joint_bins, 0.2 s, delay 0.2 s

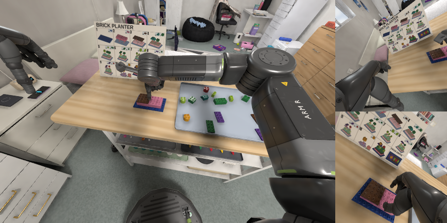R joints 111 19 -99 93 61 -82 99, 596 -32 73, 4 10 -99, 94 -34 0, 30, tips 15 16 124, 15 78 125, 6 44 74, -10 41 64, -21 39 60. L joints 99 50 -43 109 71 -111 46, 497 261 262, 0 -1 -100, -100 0 0, 96, tips 15 12 123, 21 -106 124, 4 -106 125, -13 -107 122, -28 -104 102. Torso joints 172. Base. Head -11 40. Camera 166 -15 446, 62 -15 -77, -20 -98 4

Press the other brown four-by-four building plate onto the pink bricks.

129 160 130 152 127 131 117 79 128 128 128 128 128 128 128 128 128 128 128 128 128 128 128 128 128 128 128 128 128 128 255 128 128 128 128 128 128 128 128 128 128 128 128 128 128 128 128 128 128 128 128 128
